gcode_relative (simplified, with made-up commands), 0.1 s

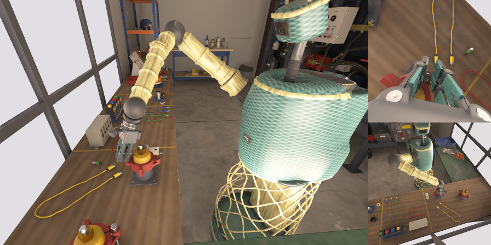R 772 -85 135, 36 6 -93, 19 -98 1, 17. Base. Camera 700 552 651, -27 -82 -51, -95 31 1

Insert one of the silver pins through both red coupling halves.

G91 G1 X0.0 Y0.0 Z0.0 A0.0 B0.0 C0.0 S28.6
